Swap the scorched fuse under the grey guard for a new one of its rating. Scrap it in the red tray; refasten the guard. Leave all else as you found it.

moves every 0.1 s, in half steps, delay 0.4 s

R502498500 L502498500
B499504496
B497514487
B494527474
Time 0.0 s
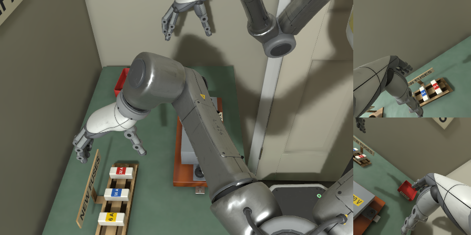C545 R504622459500600500400500501104t509490633i525612635m507613635r489613631e578640479 L461633361500600500600500499104t509510633i525388635m507387635r489387631e534600287

B491540462
B489550453
B487558446
B487560443
B488559444
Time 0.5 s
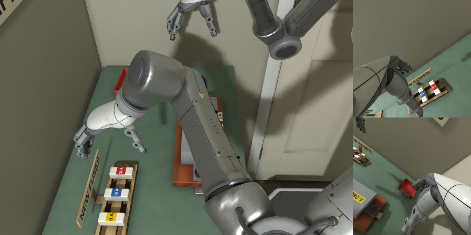C545 R509622459500600500400500506104t509490633i525612635m507613635r489613631e582640476 L461633363500600500600500494104t509510633i525388635m507387635r489387631e531600284

B489555448
B490548455
B492538464
B494525476
B497511489
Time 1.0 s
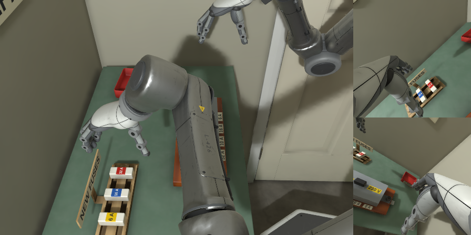C545 R530621449500600500403500526104t509490633i525612635m507613635r489613631e604640452 L463633364500600500597500474104t509510633i525388635m507387635r489387631e517600275

hold
hold
hold
hold
hold
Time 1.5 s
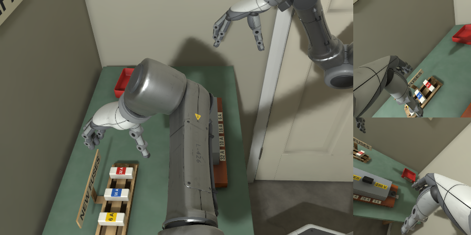C545 R539621442500600500406500535104t509490633i525612635m507613635r489613631e615640437 L464633364500600500594500465104t509510633i525388635m507387635r489387631e508600271

hold
hold
hold
hold
Lr500507501
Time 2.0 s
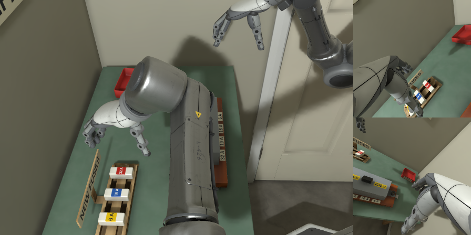C545 R539621443500600500406500535104t509490633i525612635m507613635r489613631e615640437 L464633365500600500594500465104t509510633i525388635m507387635r489387631e508600271

Lr499535497
Li501500500r499565471
Lr500559448
Lr500532446
Lr501508471
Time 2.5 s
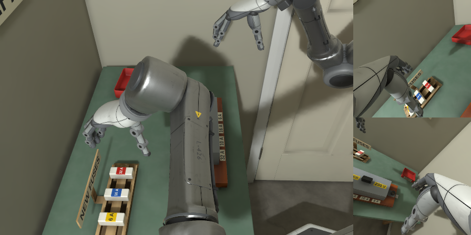C545 R539622443500600500406500535104t509490633i525612635m507613635r489613631e615640437 L464633365500600500594500465104t509510633i525388635m507387635r489391632e508600271

hold
Lr501500495
hold
Rr500493501
Rr499465497 Lr500500499
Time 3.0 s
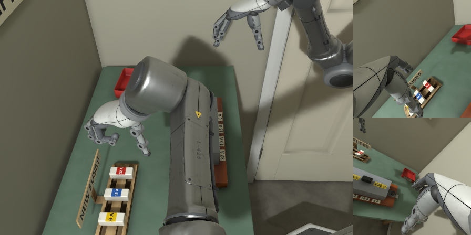C545 R539622443500600500406500535104t509490633i525612635m507613635r489613631e615640437 L464633365500600500594500465104t509510633i526388635m507387635r489457576e508600271

Ri501500500r500435471
Rr500441448
Rr503468445
hold
Rr500500488
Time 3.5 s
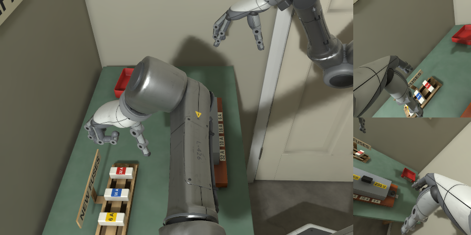C545 R539622443500600500406500535104t509490633i525612635m507613635r488591631e615640437 L464633365500600500594500465104t509510633i526388635m507387635r489456571e508600271

Rr500500497
R498502498t501505501i500496501m500497500 L510500498500498500500t501495501i500504501m500503500
R485512496500498500500t501508501i500493501m500493500 L527504502500496500500t501492501i500507501m500507500
R469524495500494500500t502511500i500490500m500490500 L549508504500490500500t502489500i500510500m500510500
R454536494500490500500t502511500i500490500m500489500 L574512504500482500500t502489500i500510500m500511500
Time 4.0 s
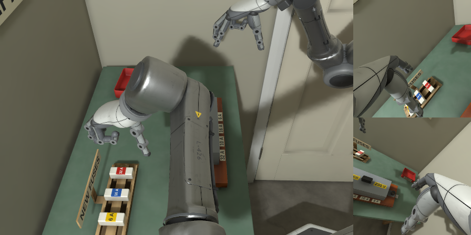C545 R539622443500600500406500535104t509490633i526612635m507613635r489544572e615640437 L464633365500600500594500465104t509510633i526388635m507387635r489456571e508600271

R442544494500488502500t502510500i500491499m500489500 L590518505500474500500t502490500i500510500m500511500
R434552493500486502500t502509500i500491500m500489500 L601522507500470500500t502491500i500510500m500511500
R434558493500484502500t502510500i500490500m500489500 L605522509498468500500t502490500i500510500m500511500e533550549
R440562494500484502500t502511500i500489500m500489500 L605526509498468500500t502489500i500510500m500511500e535548553
R450562494500488502500t502510500i500489500m500489500 L594532506498470498500t502490500i500510500m500511500e518524544
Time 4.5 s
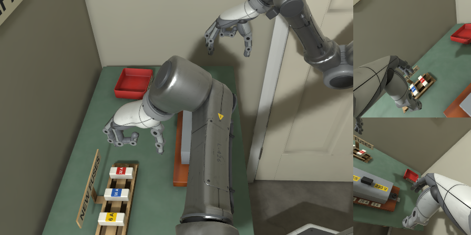C545 R531628442501600500405501530081t511503634i526600636m506601635r489544572e614640436 L476635366500600500597500475081t511497634i526400636m506399635r489456571e511605273

R466558494500494502500t502510500i500489500m500489500 L578542505498478498500t502490500i500511500m500511500e484484527
R479556495t501508500i500495500m500495500 L555552503498486498500t501492500i500506500m500505500e474470513
R487556496t500502500i500495500m500495500 L532558499t500498500i500506500m500505500e492490501
R493550497t500502500i500496500m500496500 L518554499t500498500m500503500e508510497
R498538498t500502499i500497499m500498499 L510544498t500498499i500504499e509512494
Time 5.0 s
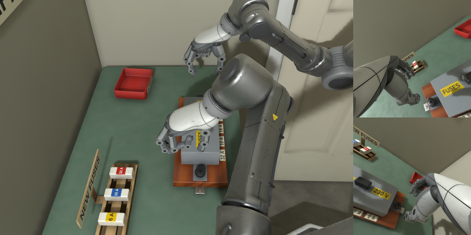C545 R515644441501600500402501518050t513518634i526584636m506584635r489544572e612640435 L502643369500600501600500502050t513482634i526416636m506416635r489457571e519617284

R502524498t502522495i499489498m500490497r500500497 L506528499t502479495i499511497m500510497r500500498
Rt500501500i500499500m500499500r500499500 L502512498t500499500i500501500m500501500r500500501
Rt500507499i500496499m500496499r500500499 Lt500494500i500503500m500504499r500500499
Rt498490503i500505501m500504502r500500501 Lt498509502i501494501m500495501r500500501
Rt499494501 Lt499505501m500497501
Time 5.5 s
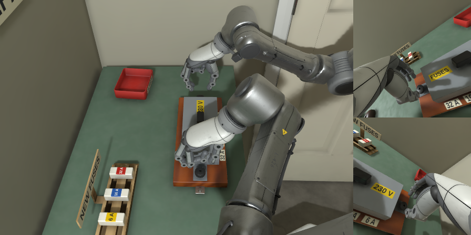C545 R512656441500600500402500518036t514525634i526576635m506577635r489544572e616642432 L508656369500600500600500507035t514475634i526424635m506423635r489457571e518616285

R502498500i500504501
hold
hold
hold
R502496498 L502498498
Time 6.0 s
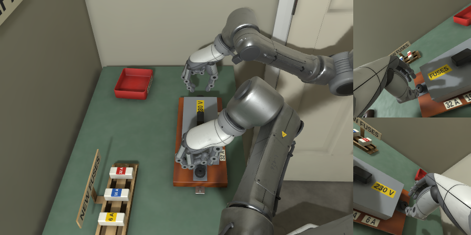C545 R512657440500600500402500518033t515526634i525575635m506575635r489544571e616642431 L508657369500600500600500507033t515473634i526424635m506424635r489457571e518616284

hold
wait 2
R502510498 L502510498
R502524498 L502524498
R502532498 L502532498
R502534498500498500500 L502534498
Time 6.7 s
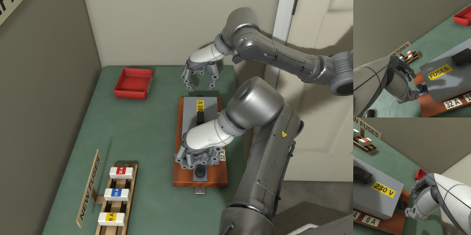C545 R512657440500600500402500518035t514525634i525576635m506576636r489544571e616642432 L508657369500600500600500507035t514474634i526424635m506424635r489457571e518616284

R502530498 L502530498502500502500
R504524497 L504524497
R517512495 L518512499e505504503
R529502491 L530502497
R523498482 L528498483
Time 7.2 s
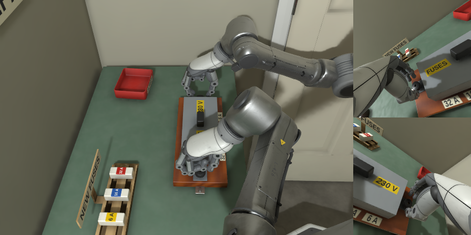C545 R512664440501600500401501517035t514525634i525576635m506576636r489544571e618643430 L508664369500600500600500507035t514474634i526424635m506424635r489457571e520618283

R504498473 L513498469i499502500
R470498479500500500500i500495499m501493498 L477500471i498507500m501503499
R446498495m501491498 L446498491i497511499e478476490
R461498531i500499500 L452498526i499506499e478480526
R496500558i500501500m500500499 L483498556i500501500e491496556
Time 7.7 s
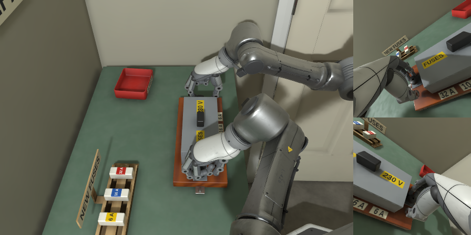C545 R515667438500600500401500517040t514525634i526579636m506583637r489544571e623644428 L512667367499600501600501507039t514474634i528416636m506422636r489457571e522620282

R541498548t501506500m500502500 L531496550i501498500e509512551
R561498512t502510499 L558498521t502490499m499500500e518520525
R545498466t501504500 L550498471e517516481
R506496438t500501500 L518498438t500499500e505502448
R463498448t500499500i500492499 L475502445m499510498e492486453
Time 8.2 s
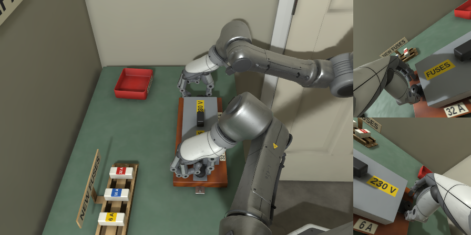C545 R509667441500600500401500517041t513517634i526576635m507574635r489544571e616643431 L505667369500600500600500506042t513483635i525426635m507424635r489457571e519617284

R442498481t500499500i500491499 L447502476i498507499e483478481
R461496533i500498500m500496499 L454496526m500501500e482484525
R498500561m500499500 L486498559i499501500e493498556
R541498550i500502501 L529496552e509512551
R561500512t502509499 L558498521t502490499m500499500e518520525
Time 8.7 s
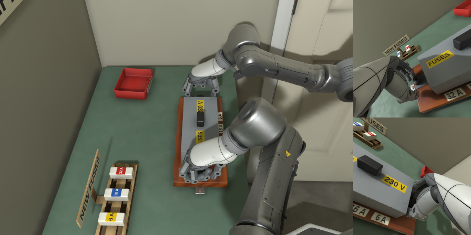C545 R511667436500600500401500517035t514526634i526577635m507578635r489544571e620644427 L508667364499600501600501506035t514474634i526423635m507424635r489457571e521619279

R543498464t501503500 L552498469e515516481
R503494437t500501500 L518498436t500499500e505502448
R463498448i500491498 L475500445t500501500m499510498e492486453
R442498483t500499500i499492498 L448502478m500507498e483478481
R461498533i500498499 L454498528m500501500e482484525
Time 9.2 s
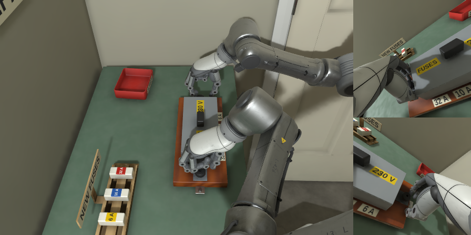C545 R516667444500600500402500517037t514525634i526581636m507576635r489544571e622643431 L512667373500600500600500506037t514474634i525424635m507418637r489457571e521619287

R498500561i500501500 L484498560e493498556
R541498550t501506500 L529496552e509512551
R561498512t502509499 L558498519t502490499e518520525
R543498464t501503500 L552498469t501496500e515516481
R505496436 L518498436t500499500e505502448
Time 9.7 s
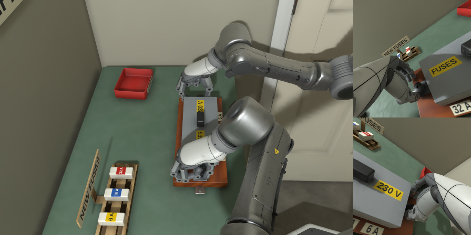C545 R508666439501600500401501517042t513517635i525575635m507576635r489544571e615643429 L505667368500600501600500506042t513482635i525424635m507425635r489457571e519617280

R463498448t500499500i500492499 L475500445m499510498e492486453
R442498481i500492499 L448502478m500507498e483478481
R461498531i500498500 L454498528m500501500e482484525
R496500560i500500501 L483498558e493496556
R539498550t501505500 L529496550e509512551
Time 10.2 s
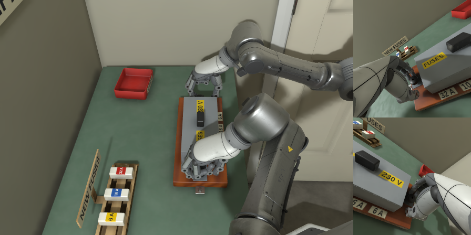C545 R515666438499600500402499517038t515526634i526579635m506581636r489544571e623645428 L511666366499600501600501506038t515474634i527418636m507422636r489457571e521620282

R561500514t502509499i500501500 L558498519t502490499e518520525
R545498464 L550498469t501496500
R505494436t500501500 L520498438t500499500
R463498448i500492499 L475500447t500501500m499510497
R442498483i500492499 L448502478e481476481
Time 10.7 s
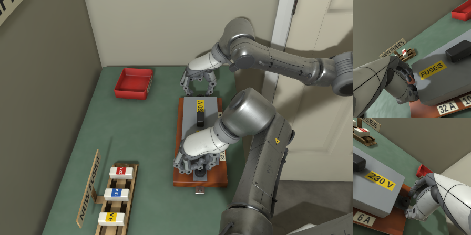C545 R513667444500600500401500517036t514524634i526576636m507576635r489544571e619643432 L508667373500600500600500506036t514476634i525424635m507424635r489457571e519618286

R461498533i500498500m500497499 L454498526m500501500
R496500560m500499500 L483498558m500499501
R541498550i500501500 L529496552
R561500512t502509499i500501500 L558498521t502490499e517520528
R543498464 L552498469e513514482
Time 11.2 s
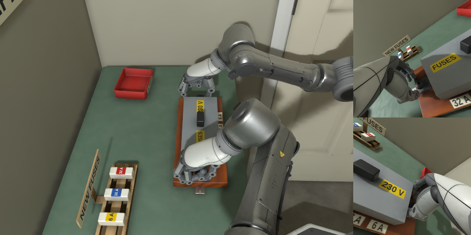C545 R508666437500600500401500517035t514524634i526575635m507576635r489544571e617644427 L505666365500600501600500507035t514475634i525424635m507425634r489457571e520618279

R505494436t500501500 L520498436t500499500e503500449
R463498448t500499500i500492499 L475502445m499510497e492486453
R442498481i500492499 L446502479m499507498e483478481
R461498533i500498500 L454498526m500501500e484484525
R498500561i500500501 L483498558e493498556
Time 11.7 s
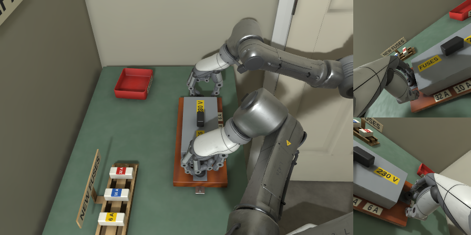C545 R516666441499600500402499517038t515526634i526584636m507577635r489544571e624644430 L512666370499600501600501506040t515474634i526420636m508415637r489457571e521620285

R541498550t501506500 L529496552e507512552
R561500512t502509499i500501500 L558498519t502490499e518520525
R543498464t501503500 L552498469e515514481
R505496436 L520498438t500499500
R463498448t500499500i500492499 L475500447m499510497
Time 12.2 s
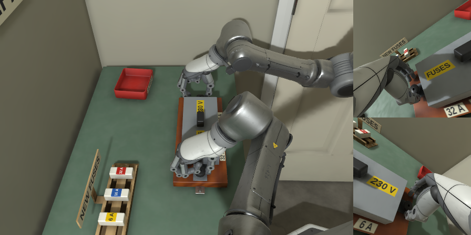C545 R510666443500600500402500517039t514521634i526576636m507576635r489544571e616643431 L505666371500600500600500506041t513481635i525424635m507424635r489457571e519617284

R442498481i499492499 L448502478m499507498
R461496531i500498500 L454498526m500501500
R498500559 L483498558e491494556
R539498550i500501500 L529496552e503506552
R560500516t502509499 L557498523t502490499m500499500e517518528
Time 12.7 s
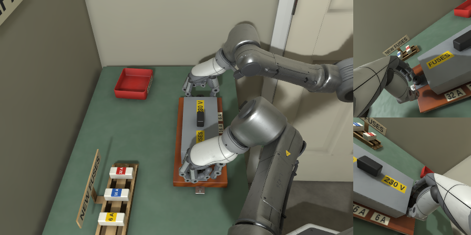C545 R511666436500600500401500517035t514526634i526577636m507577636r489544571e620645427 L508666364499600501600500506035t514474634i525423635m507424635r489457571e520619279

R545498480t500503500 L549498488t501496500e516516497
R512494461t500501500 L519498466t500499500e505504479
R482498468 L489500469t500501500m499508498e494494477
R471498487i500490499 L475500484m499511498e490490488
R479498497i500493499 L481498495m499508498e493490495
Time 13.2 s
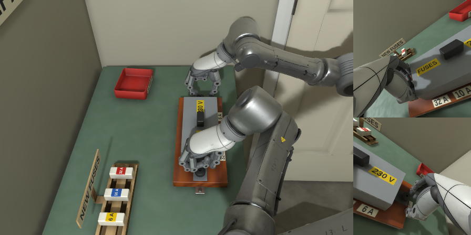C545 R516667444500600500401500517036t514525634i526580636m507576635r489544571e622643431 L511666373500600500600500506037t514474634i525424635m507419636r489457571e520619287

R492498501i500498500 L492498499m500502500
Ri500501500 Lm500499500
Lm500497501
R504498497 L504498497
R517498495 L516498499
